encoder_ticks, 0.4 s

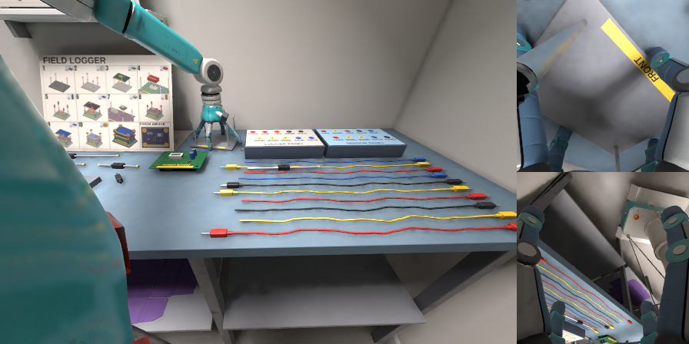R joints 79 72 -75 97 -74 80 74, 471 -304 198, -4 18 -98, -83 54 13, 126, tips 0 -73 123, 72 0 123, 0 72 123, -72 0 123. L joints 59 79 -89 73 -77 58 -143, 433 579 11, 0 1 -100, -82 -57 0, 103, tips 0 59 123, 85 0 117, 0 -58 123, -85 0 117. Torso joints 506. Base. Head 46 34. Camera 138 63 268, 58 59 -57, 72 -70 0
2950,2862,1199,3153,1210,2957,2894,126,0,-73,123,72,0,123,0,72,123,-72,0,123,2716,2951,1036,2875,1168,2705,424,103,0,59,123,85,0,117,0,-58,123,-85,0,117,506,0,0,2048,2569,2439

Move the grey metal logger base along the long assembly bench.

2956,2870,1204,3165,1216,2964,2902,126,0,-73,123,72,0,123,0,72,123,-72,0,123,2724,2962,1039,2888,1168,2718,428,88,0,23,118,86,0,117,0,-5,110,-86,0,117,506,0,0,2048,2567,2439
